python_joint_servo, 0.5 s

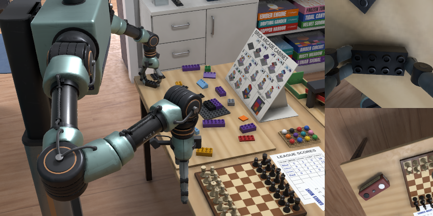R joints -3 72 133 75 -100 -49, 350 -359 327, 0 0 -100, 0 100 0, 126, tips 0 -75 146, 12 74 147, -12 74 147. L joints -19 59 54 76 -57 113, 235 689 35, 0 -1 -100, 86 -50 0, 58, tips 0 38 145, 12 -37 146, -12 -37 146. Torso joints 767. Base. Camera 318 -1230 1107, -2 84 -54, 100 0 -3
right.servo_j([-0.056, 1.259, 2.318, 1.302, -1.739, -0.855])
right.gripper.move(0.126)
right.move_thumb(0.000, -0.075, 0.146)
right.move_index(0.012, 0.074, 0.147)
right.move_middle(-0.012, 0.074, 0.147)
left.servo_j([-0.333, 1.025, 0.948, 1.323, -0.992, 1.973])
left.gripper.move(0.058)
left.move_thumb(0.000, 0.038, 0.145)
left.move_index(0.012, -0.037, 0.146)
left.move_middle(-0.012, -0.037, 0.146)
torso.move(0.767)
base.move(0.000, 0.000, 0.000)

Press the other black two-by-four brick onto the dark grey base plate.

right.servo_j([-0.055, 1.257, 2.317, 1.301, -1.741, -0.856])
left.servo_j([-0.470, 1.143, 1.145, 1.391, -0.976, 2.100])
left.gripper.move(0.043)
left.move_thumb(0.000, 0.012, 0.138)
left.move_index(0.012, -0.016, 0.142)
left.move_middle(-0.012, -0.017, 0.142)
